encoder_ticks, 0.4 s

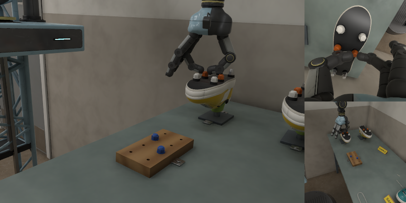R joints -75 42 -52 114 46 47 164, 546 346 952, 1 1 -100, -97 -22 -1, 8, tips 0 -17 158, 30 97 175, 0 14 160, -30 104 173. Torso joints 525. Camera 819 -349 1083, -52 80 -30, 83 55 6
1195,2523,1460,3342,2569,2582,3914,8,0,-17,158,30,97,175,0,14,160,-30,104,173,525

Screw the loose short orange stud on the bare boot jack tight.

1226,2496,1506,3342,2522,2562,3745,12,0,-19,158,30,98,175,0,16,160,-30,99,175,525
